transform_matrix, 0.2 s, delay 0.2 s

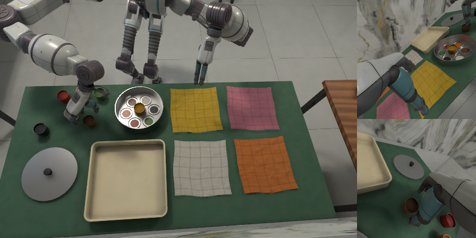R 787 3 888, -1 1 -100, 80 -60 -1, 53, tips 22 8 153, 22 108 155, 9 54 93. L 478 480 1010, 0 0 -100, -100 0 0, 119, tips 21 13 152, 30 -130 154, 6 -130 154. Base. Camera 1148 477 1850, -43 -5 -90, -22 97 5
right matrix: 0.601 0.799 -0.009 0.787 0.799 -0.601 0.012 0.003 0.004 -0.014 -1.000 0.888; gripper: 0.053; thumb: 0.022 0.008 0.153; index: 0.022 0.108 0.155; middle: 0.009 0.054 0.093
left matrix: 0.000 -1.000 -0.001 0.478 -1.000 0.000 -0.001 0.480 0.001 0.001 -1.000 1.010; gripper: 0.119; thumb: 0.021 0.013 0.152; index: 0.030 -0.130 0.154; middle: 0.006 -0.130 0.154
base: 0.000 0.000 0.000

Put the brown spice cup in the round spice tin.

right matrix: 0.601 0.799 -0.008 0.788 0.799 -0.601 -0.001 0.000 -0.005 -0.006 -1.000 0.857; gripper: 0.045; thumb: 0.022 0.013 0.153; index: 0.022 0.105 0.155; middle: 0.009 0.054 0.092
